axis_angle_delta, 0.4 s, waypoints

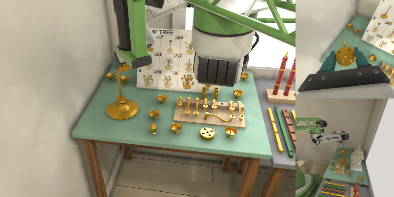R 744 100 276, 72 3 -70, 6 -100 1, 58. Base. Camera -120 425 765, 73 -36 -59, -47 -88 -4

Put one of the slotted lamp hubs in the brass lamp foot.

position: 6.0 0.3 -0.6; rotation: 0.13 -0.87 -0.47 1.9; gripper: 4.8
base: 0.0 0.0 0.0
